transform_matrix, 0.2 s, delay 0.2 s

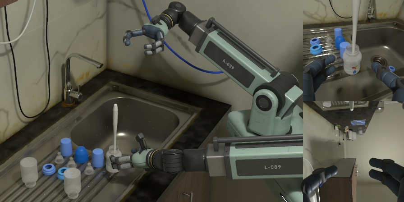R 470 -352 399, 75 64 -18, -65 76 -1, 56, tips 0 -37 134, 12 36 136, -12 36 136. L 532 -236 67, 39 -81 -44, -90 -43 -1, 70, tips 0 44 145, 12 -43 146, -12 -43 147. Camera 878 1050 1072, -27 -82 -51, -96 29 4
right matrix: -0.128 -0.648 0.751 0.470 -0.121 0.761 0.637 -0.352 -0.984 -0.010 -0.176 0.399; gripper: 0.056; thumb: 0.000 -0.037 0.134; index: 0.012 0.036 0.136; middle: -0.012 0.036 0.136
left matrix: 0.179 -0.904 0.388 0.532 -0.405 -0.427 -0.808 -0.236 0.897 -0.013 -0.443 0.067; gripper: 0.070; thumb: 0.000 0.044 0.145; index: 0.012 -0.043 0.146; middle: -0.012 -0.043 0.147

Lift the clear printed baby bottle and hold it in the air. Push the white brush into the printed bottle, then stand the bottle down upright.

right thumb: 0.000 -0.037 0.135; index: 0.012 0.036 0.135
left matrix: 0.161 -0.921 0.354 0.517 -0.414 -0.388 -0.823 -0.204 0.896 -0.014 -0.444 0.103
